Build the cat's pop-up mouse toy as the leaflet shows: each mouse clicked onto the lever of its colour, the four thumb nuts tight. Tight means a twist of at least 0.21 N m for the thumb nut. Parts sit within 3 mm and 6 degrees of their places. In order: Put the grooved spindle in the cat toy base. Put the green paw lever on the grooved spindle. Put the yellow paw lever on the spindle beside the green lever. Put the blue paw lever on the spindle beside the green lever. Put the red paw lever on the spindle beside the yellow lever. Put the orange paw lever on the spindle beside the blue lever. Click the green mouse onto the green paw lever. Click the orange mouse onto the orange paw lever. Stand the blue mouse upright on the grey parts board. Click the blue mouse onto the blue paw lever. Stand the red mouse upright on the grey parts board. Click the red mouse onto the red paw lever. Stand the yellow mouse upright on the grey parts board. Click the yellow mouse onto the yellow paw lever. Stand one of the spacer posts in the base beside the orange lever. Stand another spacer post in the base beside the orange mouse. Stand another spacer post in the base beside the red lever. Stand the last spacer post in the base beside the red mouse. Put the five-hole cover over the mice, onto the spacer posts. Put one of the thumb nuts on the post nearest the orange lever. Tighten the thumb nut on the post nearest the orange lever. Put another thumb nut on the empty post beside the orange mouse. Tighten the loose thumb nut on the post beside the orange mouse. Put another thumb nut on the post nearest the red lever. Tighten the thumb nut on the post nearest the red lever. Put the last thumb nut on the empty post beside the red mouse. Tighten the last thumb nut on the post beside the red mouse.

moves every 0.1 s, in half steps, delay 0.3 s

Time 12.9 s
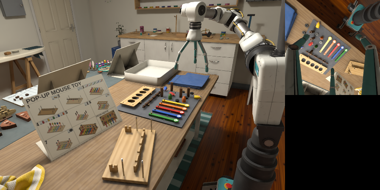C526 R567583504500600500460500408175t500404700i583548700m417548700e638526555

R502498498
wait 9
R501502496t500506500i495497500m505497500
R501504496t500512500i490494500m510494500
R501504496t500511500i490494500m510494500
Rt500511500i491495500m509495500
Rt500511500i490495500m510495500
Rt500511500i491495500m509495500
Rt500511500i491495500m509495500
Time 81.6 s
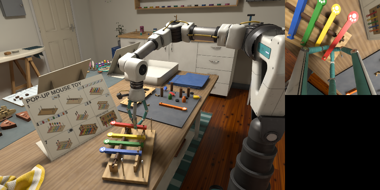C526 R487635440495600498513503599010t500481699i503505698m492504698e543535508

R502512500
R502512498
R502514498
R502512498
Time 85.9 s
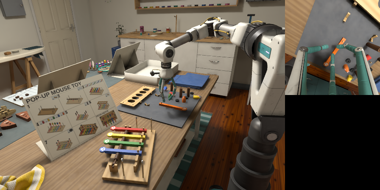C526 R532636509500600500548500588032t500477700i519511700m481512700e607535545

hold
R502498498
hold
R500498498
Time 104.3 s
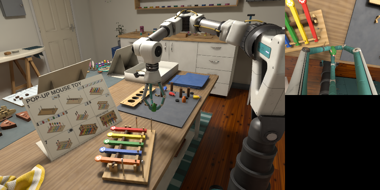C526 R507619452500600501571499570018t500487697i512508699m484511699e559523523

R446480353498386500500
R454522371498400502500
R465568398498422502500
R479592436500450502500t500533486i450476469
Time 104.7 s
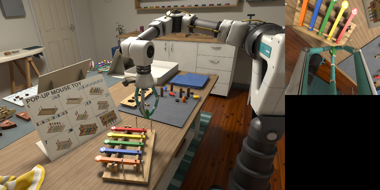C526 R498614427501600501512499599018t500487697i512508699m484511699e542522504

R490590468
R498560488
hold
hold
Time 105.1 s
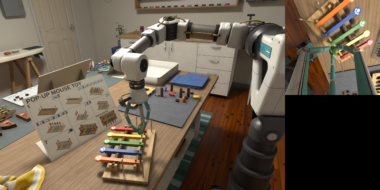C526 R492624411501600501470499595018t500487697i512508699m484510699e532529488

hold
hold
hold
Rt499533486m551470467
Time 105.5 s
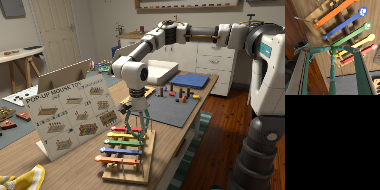C526 R492630410500600501468499595018t500487697i512508699m483510699e531533486

R502498498
hold
R502500498
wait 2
R500500498502500502500
R498504496506500504500t499532486
R496506496508500504500
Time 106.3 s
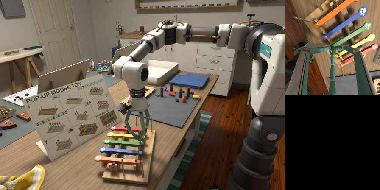C526 R492630411500600501468499595018t500487697i512508699m484510699e531533486

R498510494
R500510496504500502500
R502512498t499532487m552471466
R500512498
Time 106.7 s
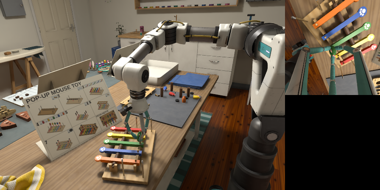C526 R491631410498600503468496595018t500487697i512508699m484510699e530533485

R500512498
R500512498
R502512498
R502510498
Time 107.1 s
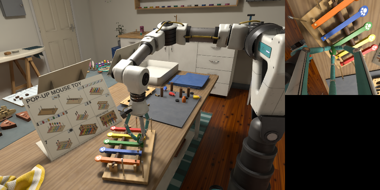C526 R491633410498600505468495595018t500487697i512508699m484511699e529533484

R502506498
Rt499531487i450477470
hold
hold
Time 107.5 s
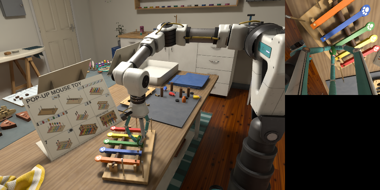C526 R491635410498600505468495595018t500487697i512508699m484511699e529535483

R502506498
R502514498
R502520498
R502526498
R502526500
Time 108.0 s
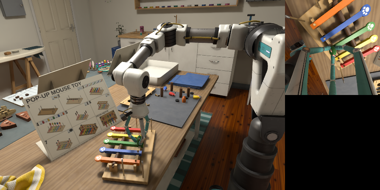C526 R491636410498600505468495595018t500487697i512508699m484511699e529535483

Rt500537483i453472470m548471472
hold
Rt500527488i463483480m536475481
R502500500t500508497i487498496m512488495
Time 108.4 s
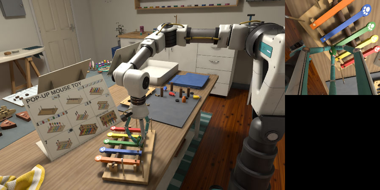C526 R491637410497600505468495595017t500487697i511507698m484511698e529536483

R500492500t500498501i500506501m498496500
Rt500497501i501506501m498497500
Rt500497501i501506501m498498500
R502494498t500498500i501504500m498499500
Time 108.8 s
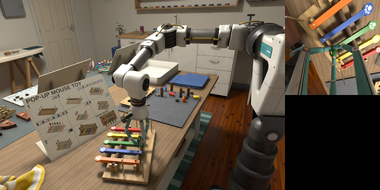C526 R491638410498600505469495595017t500488696i513500697m485514698e529537483

Rt500494500i506506500m495501500
R502496498t500492501i507506501m494502501
Rt500493502i506504501m496501501
Rm499499501
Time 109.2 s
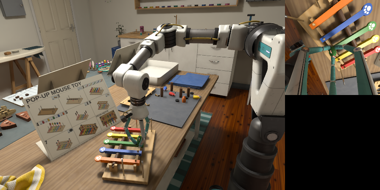C526 R491637410498600505468495595026t500482697i516509698m480513698e529536483

R502494498t500498500m501499500
R502474498t500499500i501500500m501499500
R504446502e504466508
R514416520500504500500
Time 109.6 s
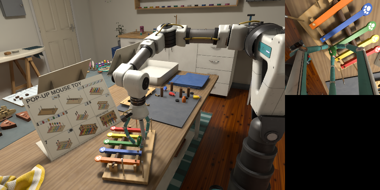C526 R491637410498600505468495595038t500475699i521513699m477514699e529536483

R529398542500508500500t500499500i501501500
R549416573500514500500
R565448603500518498500
R576482619498522498500
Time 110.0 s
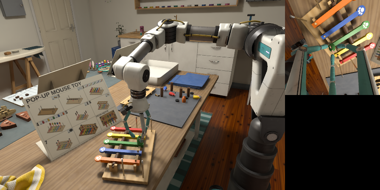C526 R492628412498600505469495595038t500474699i522513699m477513699e530531485

R580502627498522498500e586496623
R584512629498524498500e596498619
R584514629500524498500
R584514627500524500500
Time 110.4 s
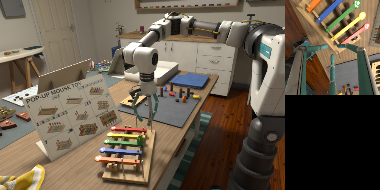C526 R502620429498600504479496598040t500474699i523513699m477513699e539524501

R584516627500522500500
R584516627498522498500
R584516629500524498500
R584516627500524498500
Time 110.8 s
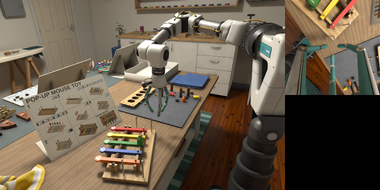C526 R517623453498600503494497600040t500474699i523513699m477513699e561525525

R582516627500524498500e661524570
R582516627500524498500e671526560
R582516627500524500500e675532544
R584516627500522498500
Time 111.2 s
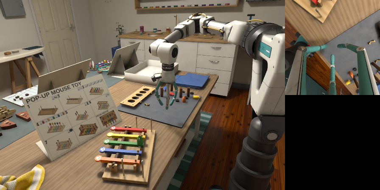C526 R529625472499600502506498600040t500474699i523513699m477513699e580528537

R584516627500522498500
R584516629500522498500
R582516629500524498500
R582518627500524500500
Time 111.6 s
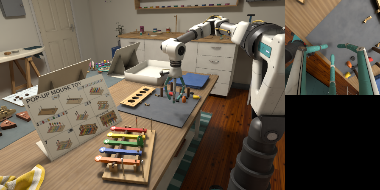C526 R542628494499600501519499598040t500474699i523513699m477513699e608533545

R580520621500522500500e636540470
R565528599500518498500e604534475
R547532571500514498500
R527526540
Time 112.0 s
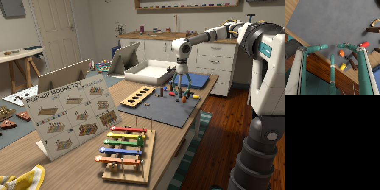C526 R556632516500600500532500595040t500474699i523513699m477513699e636540544

R512512518502504500500
hold
hold
R502498496
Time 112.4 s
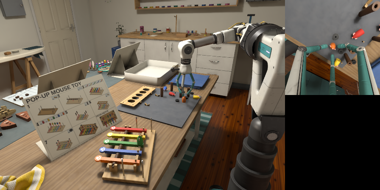C526 R563636528500600499539501592040t500474699i523513699m477513699e649545541

hold
R502502496500488500500
R502510496500468500500
R500524496500452500500
R500536494500446500500
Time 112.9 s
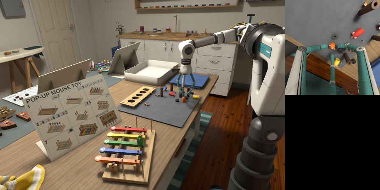C526 R564637528500600500539500592040t500474699i523513699m477513699e650545541

R500544494500456500500
R502546496500472500500
R502536498502486500500t500504500i496498500m504498500
R502522498
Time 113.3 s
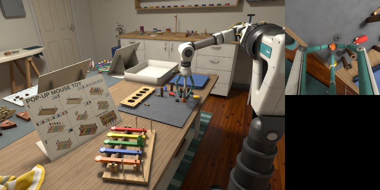C526 R564641527500600500515500599040t500474699i523513699m477513699e648544541

Rt500504500i497498500m504498500
Rt500504500i497498500m504498500
Rt500504500i497498500m504498500
Rt500504500i497498500m504497500
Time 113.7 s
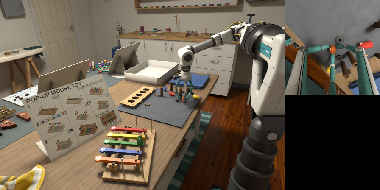C526 R564647527501600500506499600032t500477699i519512699m481511699e646543542

Rt500504500i497498500m504497500
Rt500499500i496498500m500499500
Rt500503499i496498499m504497498
Rt500508498i491495497m511494496
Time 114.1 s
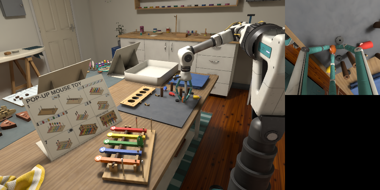C526 R564647527501600501506499600024t500482699i517510699m485509700e645543542

Rt500510497i491494496m512494496
Rt500508497
Ri490494496
Rt500507498
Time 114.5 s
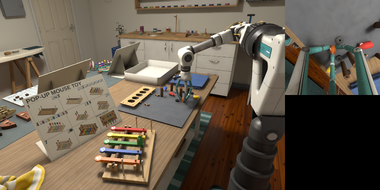C526 R564647527501600501506499600021t500483699i515509699m486508699e645543542

hold
hold
hold
R500472496
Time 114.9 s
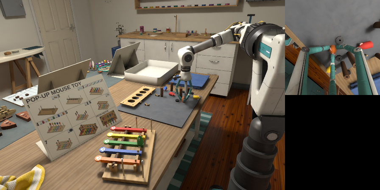C526 R564647527501600501506499600021t500483699i515509699m486508699e645543542

R496448488500506500500t500515495i482489492m519489492
R477438452500526500500t500524491i470482486m530482485
R455444413500548500500t500528489i465480483m535479482
R436460379500564500500i465479482
R428472365500574500500
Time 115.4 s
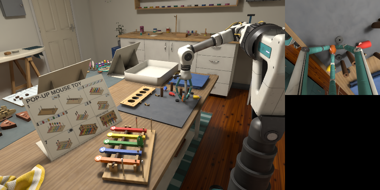C526 R563644527500600500507500600020t500483699i515509699m487508699e646543542

R428478357498578500500t500531487i461476479m539477479e352466516
R428480355498580500500t500535484i457474474m543474474e340460504
R428482357498580500500t500538482i452471470m547472470e332460490
R428484357500580500500e330466478
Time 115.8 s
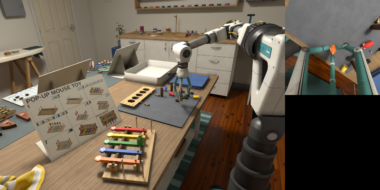C526 R554637511501600501537499593019t500484698i514509698m487508699e632540545

R428484357500580502500e331472464
R428482355500580502500
R426482355498580502500
R426482355498580500500
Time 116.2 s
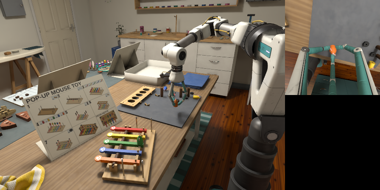C526 R542634487501600500574499567018t500485697i514509698m488508698e603534544

R428484357498580500500e359492420
R426482357498580500500e367492410
R428482355498580502500e377494402
R428484355498580502500e385500394
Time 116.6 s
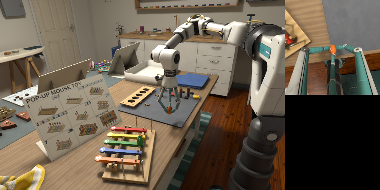C526 R529632464500600500596500528018t500485697i514509698m488508698e574530534

R428482355498580502500e394498387
R428484357498580500500
R426482357498580500500
R426484357498580500500
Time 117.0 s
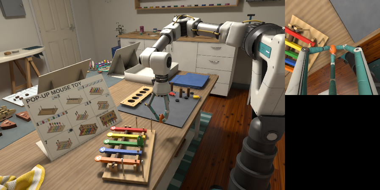C526 R517629441500600500599500483018t500485697i514509698m488508698e552529517

R426482357498580502500
R426484357500578502500t500533486i456472473m544473473
R428490357500578502500t500526490i464476480m535478481
R432500363498574502500t500525491i466477482m534479482
